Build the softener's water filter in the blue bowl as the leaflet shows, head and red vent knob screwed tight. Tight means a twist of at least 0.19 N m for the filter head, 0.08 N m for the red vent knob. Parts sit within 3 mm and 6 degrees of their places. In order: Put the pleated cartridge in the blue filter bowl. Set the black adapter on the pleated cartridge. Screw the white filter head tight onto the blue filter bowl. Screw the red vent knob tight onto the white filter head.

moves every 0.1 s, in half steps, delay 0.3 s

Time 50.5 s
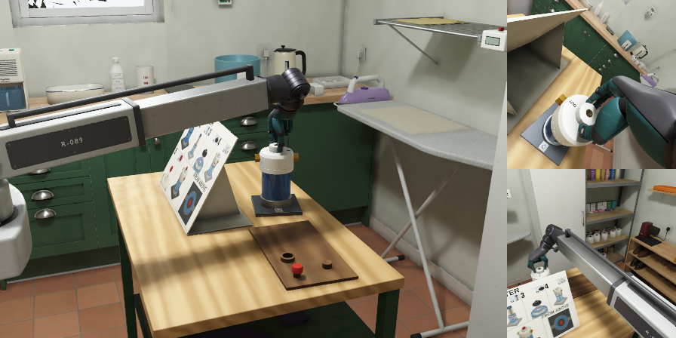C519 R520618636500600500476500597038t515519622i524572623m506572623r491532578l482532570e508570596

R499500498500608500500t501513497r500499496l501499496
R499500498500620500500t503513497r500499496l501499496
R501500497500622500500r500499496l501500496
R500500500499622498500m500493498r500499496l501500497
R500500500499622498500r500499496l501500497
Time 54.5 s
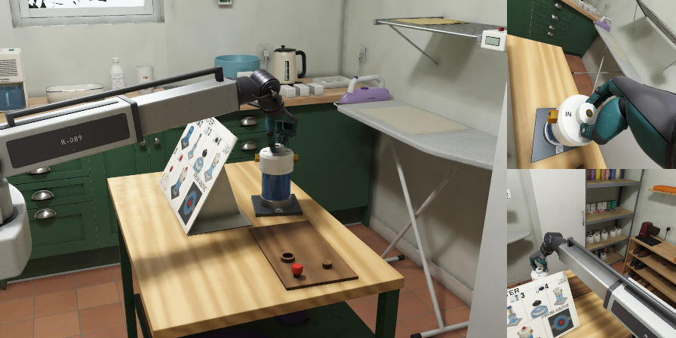C519 R520618635499600500560501580035t513521622i524571623m507572622r492529571l483530562e486571596

R500500500497624499500
R500500500497624499500
R500502500498624501500r500500497l500501500
R500500500498598501500t502506499i499496500m500497500r500500499
R502500499496556500500t499500500i500499500m500501500r500500501l500500501
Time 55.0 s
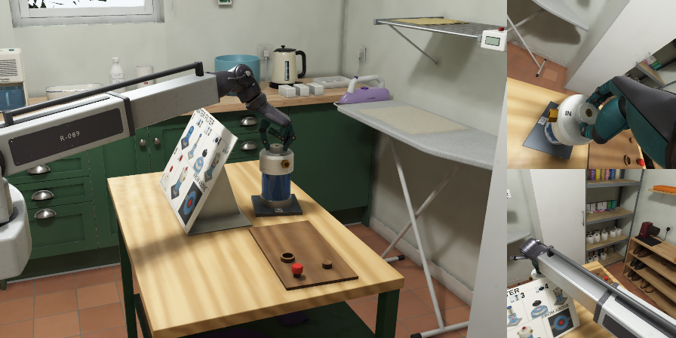C519 R520618635499600501599501484035t514522622i524572623m507572622r492528566l483530557e474571617

R502500499498508501500t500499500i500501500r500500501l500499501
R502500499498470501500
R502500499500432500500t501499500i500501500m500501500
R502500499500402500500t500499500i500501500
R502500499500384500500t500497500i500502500m500503500
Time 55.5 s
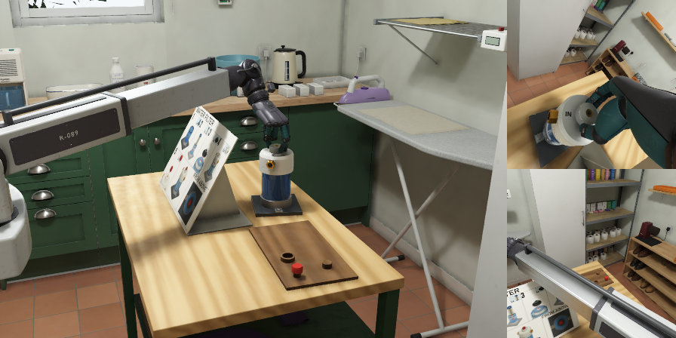C519 R519618635501600501568500427038t513520622i524573623m506573623r492528566l483530557e480571634

R501498497502378499500t500497500m500502500
R501498497502376499500t500498500
R501498497504376498500t501500500i500502500r500500503l500501505
R504498498504376498500t501501500i500501500r499501506
R504498498504376500500m500501500l500501509
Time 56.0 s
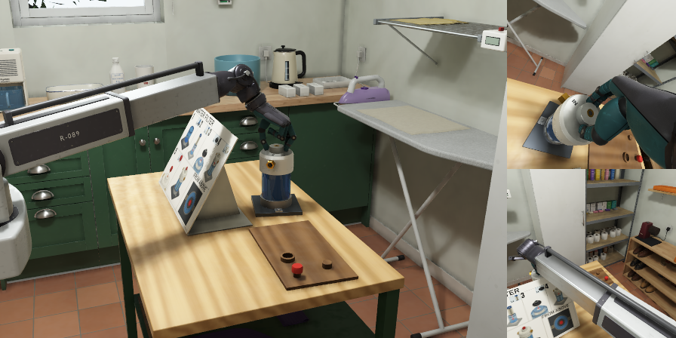C519 R519619635499600499600501504044t514517622i524576623m506576623r492528566l483530558e474571614

R504498498503376501500
R502498499503378501500r500501503l500501504
R502498499503390501500t500504500i500493500m500497500r500502505l500502505
R502498499503414503500t500505500i500492500m500496500
R502498499502444504500t500505500m500496501
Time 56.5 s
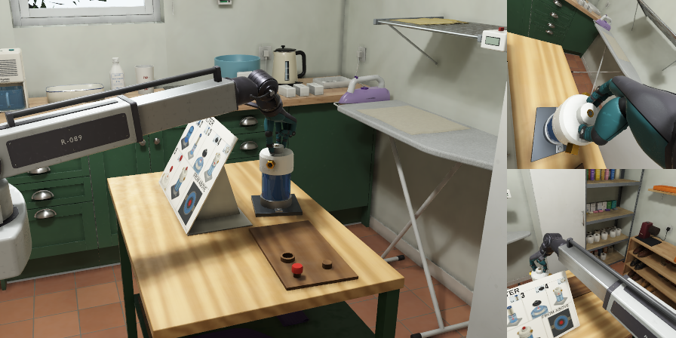C519 R519619635501600499541501591044t515517622i524577623m506577623r491529573l482531565e490571595

R502498499502474504500t500499500m500496501
R502500499501492502500t499501499i499494499m499500500
Rt499507498i499492499m500498499r500499498
Rt500513497i499491498m500496498r500499496l501499497
R501500497498526501500t500512498i499492499l501499496
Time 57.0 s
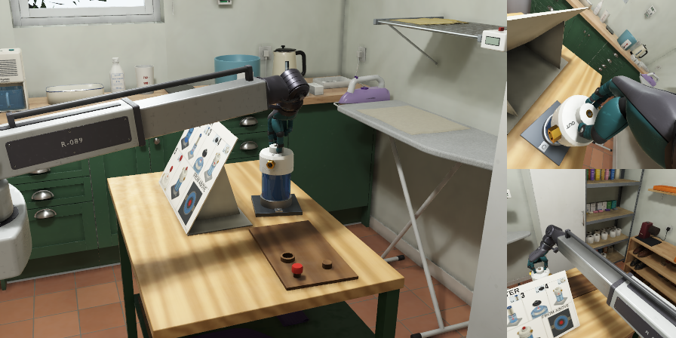C519 R519618636501600500476500597038t516519622i524572624m506572623r491531579l482532570e508571596

R503500497498572501500m500497499r500499496l502499496
R503500497500608500500r500499496l501499496
R501500497500620500500t501512498i498490499m500496499r500499496l501499496
R501500497500622500500t501513497i498490498m500495499r500499496l501499496
R501500497499620498500t502513497i498488498r500499496l501500496
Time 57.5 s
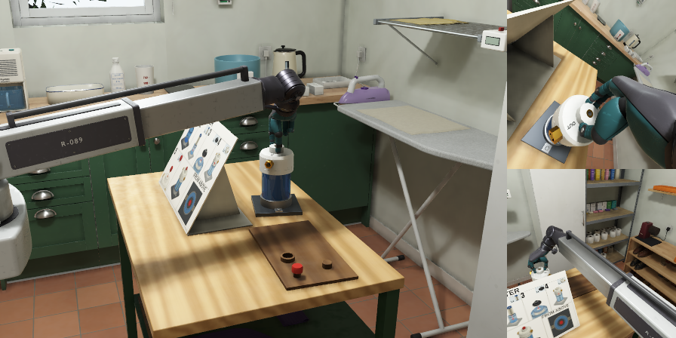C519 R519618636500600499499501600036t515520622i525571623m506572622r492530575l483531566e502571595

R501500497499620498500m499494498r500499496
R501500497499620498500r500499496l500500498
R501500497497624499500r500499496l500500498
R501500497497622499500
R501500497497622499500r500500497l500501499
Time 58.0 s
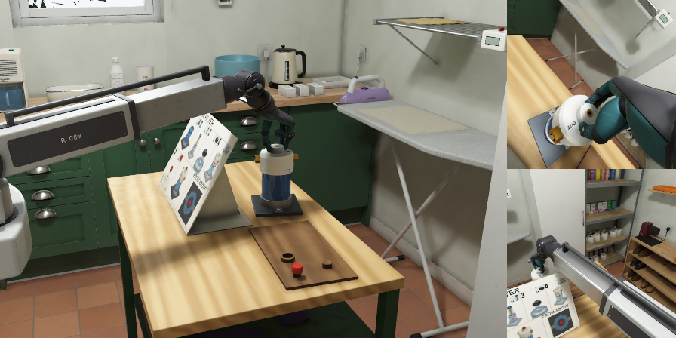C519 R519619635499600500588501548035t515521622i524571624m506572623r492529569l484530559e478571603

R500500496496622502500
R500500496496600502500t501507498i499495499m500497499r500500499
R499500498496556502500t499500500i500501500m500501500r500500501l500499501
R499500498498508501500
R499500498498468501500t500499500m500501500
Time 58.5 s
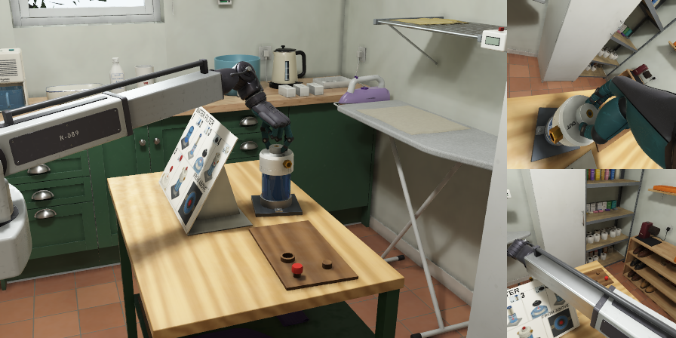C519 R520619635500600502583501444035t515521622i524571624m506571622r492528566l483531557e477571629

R501500497498432501500i500501500m500501500
R501500497500402500500t500499500
R501498497500384500500t500496500i500504500m500504500
R499498498502376499500m500503500
R502498499502376499500t500498500
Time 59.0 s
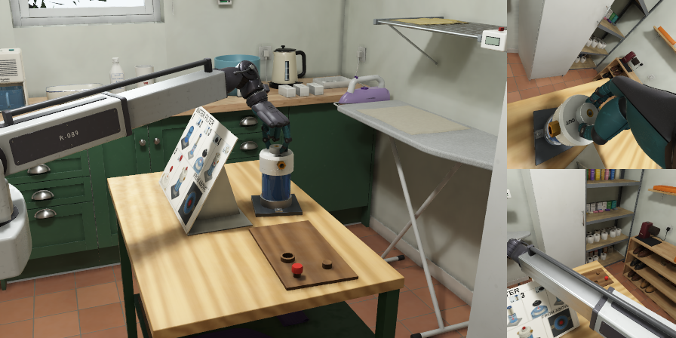C519 R520619635500600500583500444039t516519622i524573624m506573622r492528567l483530557e477571629

R502498499502378499500t500501500i499501499r500500503l500501505
R504498498504376498500t500502500i499502499r500501506l500500505
R504498498504376500500i500501500l500501509
R504498498503376501500
R502498499503376501500t500501500i500499500m501500501r499501503
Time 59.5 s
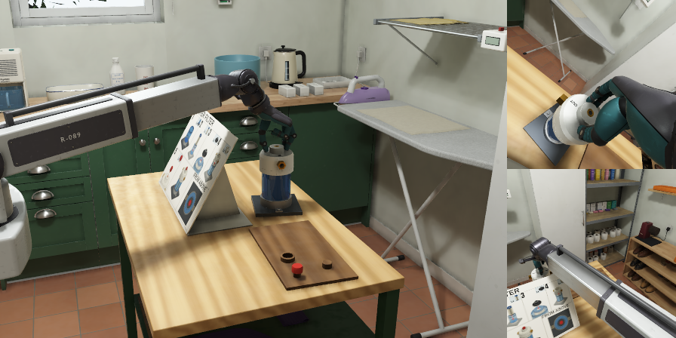C519 R519619635500600498589501546046t515516622i524577623m506577622r492528568l483530559e477571604

R502498499503388503500t500503500i500497500m501498501r499502505l499502505
R502498499503412503500t500505500i500493500m500496501
R504498498503442501500m500495500l500501503
Rt499500500i500498500m500499500
R502498499501492502500t498505499i499497500m500498499r500500498l501500500
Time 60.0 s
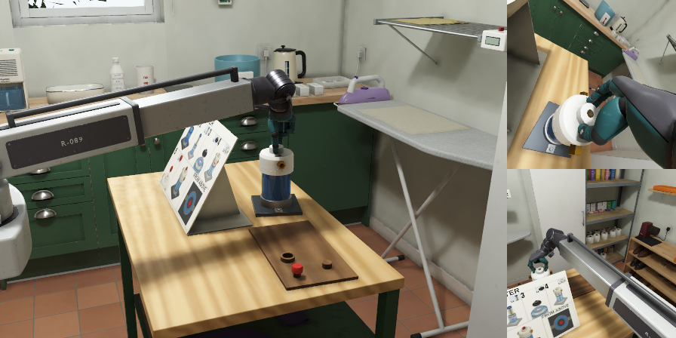C519 R519619635501600499501501600043t516518622i524577623m506576623r491530576l482531568e501571595

Rt499511497i499495499m500495498r500499496l501499497
Rt500514497i499493499m500493498l502499496
R503500501500526500500r500499496l502499496
R503500501500574500500t499515496i499491498m500492498r500499496l502500496
R502500499500608500500r500499496l501499496
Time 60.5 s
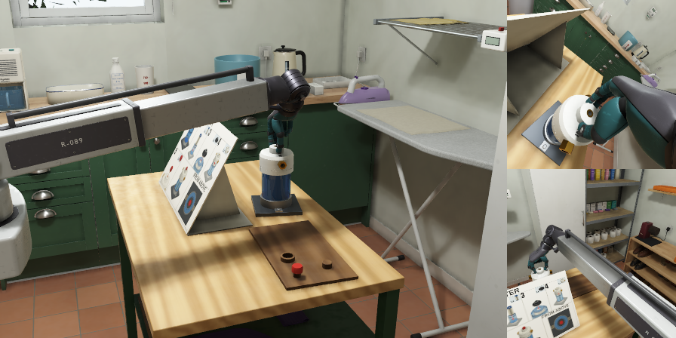C519 R519619635500600500476500597037t517520622i524572623m506573623r491531577l482532569e508571596

R501500497500620500500i499493499r500499496l501499496
R501500497500622500500r500499496l500499496
R502500499500622500500t502515497r500499496
R502500499499622498500i499492499r500499496l500500498
R501500497499622498500r500499496
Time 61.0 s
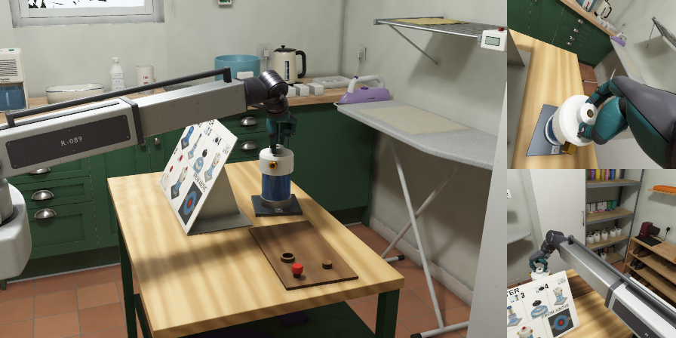C519 R519619635499600499540501592035t515521622i524571623m507572623r492529572l484530562e491571595

R501500497497622499500
R501500497497622499500t503514497m499492498r500500497l500501499
R501500497496624500500
R501502497496622502500
R501500497496598502500t500507498i499496499m500496499r500500499
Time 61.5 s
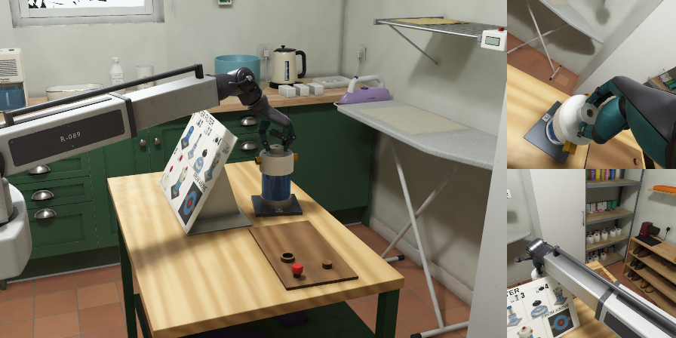C519 R519619635499600502600501506035t515521622i525571623m507572623r492528567l483530558e474571612

R501500497496556502500t499500500i501500500m501500500r500500501l500499501
R501500497498508501500t499500500i500501500m500501500
R501500497498468501500t500499500i500501500m500501500
R501500497498434501500i500501500m500501500
R501500497500402500500t499499500i500501500m500502500
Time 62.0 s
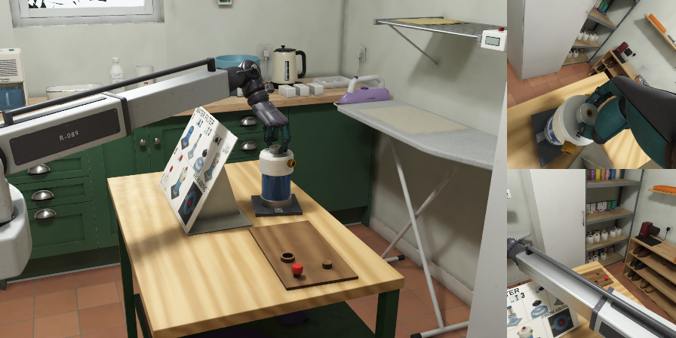C519 R520619635501600501567500426037t516520622i525571623m506572623r492528566l483531557e480571634

R501500497500382500500t499497500i500504500m500504500
R500498500502376499500m500504500
R502498499502376499500t500499500m500502500r500500501l500500501
R501498497502376499500t500501500i499502500r500500503l501500504
R503498497502376499500i499501500m500499500l500501507
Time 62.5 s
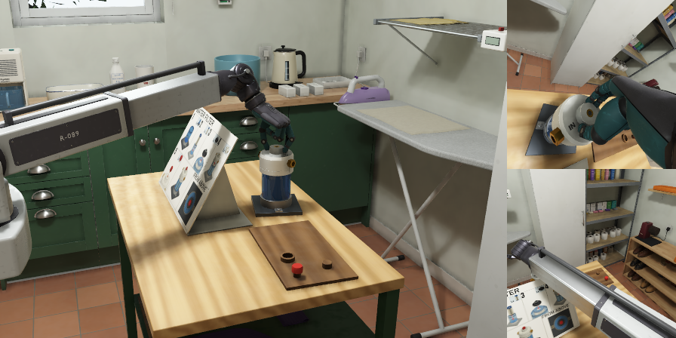C519 R519619635500600499598500481042t516518622i525575623m506576623r492528567l483530558e474572619

R504498498504376500500r500503506
R504498498504374500500r500502505l499503506
R504498498503376501500r499502505l500502507
R502498499503390501500t500504500i500495500m500496500r499501504l500501506
R502498499503412503500t500505500i500494500m500495500
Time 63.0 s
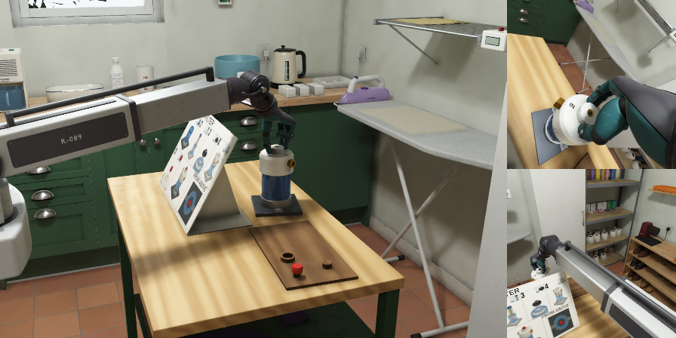C519 R519619635500600498560501580045t515517622i524577623m506577623r492529572l483530563e485571597

R502500499503444503500t499500500i500493500m500495500
R502500499501472502500t499502500i500498500m500499500
Rt500507498i499496499m500498499r500500498l500500499
Rt501512497i499494499m500495498r501499496l501499497
Rt501514497i499492499m500494498l502499496
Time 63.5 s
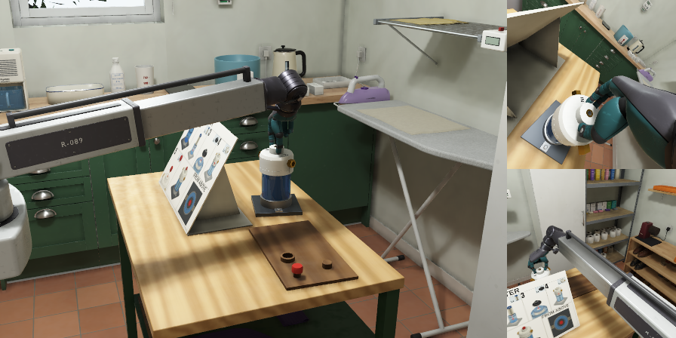C519 R519619635501600500479500598038t516519622i524572623m506573623r491531578l482532570e507571596

R502498499501526502500m500494498r500499496l502500496
R502498499501574502500i499491498m500493498r500499496l502500496
R499500498500608500500t501514497r500499496l501499496
R499500498499620498500i499492499r500499496l501499496
R501500497499622498500t503514497r500499496l500499496
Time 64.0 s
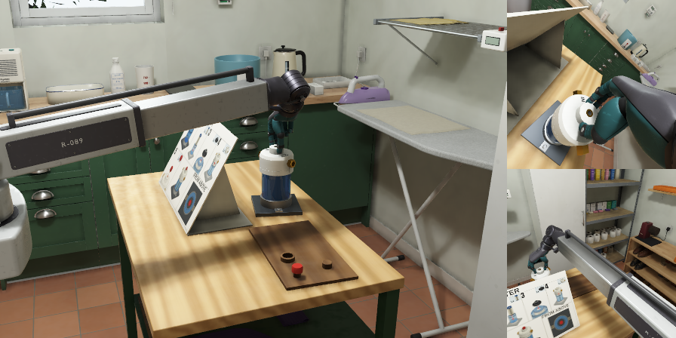C519 R520619635500600500482500598035t515521622i524571623m506572622r492530575l483531566e507571596

R501500497500620500500r500499496
R499500498499622498500r500499496l500500498
R500500500499620498500r500499496l500501499
R500500500497620499500
R500500500497622499500t504513497i498491498r500500497l500501499
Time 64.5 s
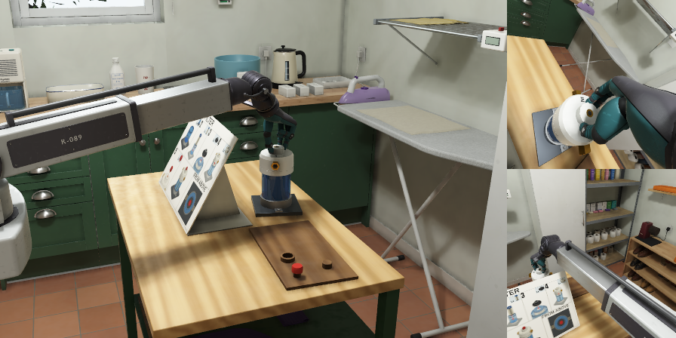C519 R520619635498600500576501565035t514521622i525571623m506572622r492528569l484530559e482572599

R500500500497624499500
R502500499498624501500
R502500499496598502500t501507499i499495500m500497500r500500499
R502500499496556502500t499500500i501500500m500501500r500500501
R502500499498510501500
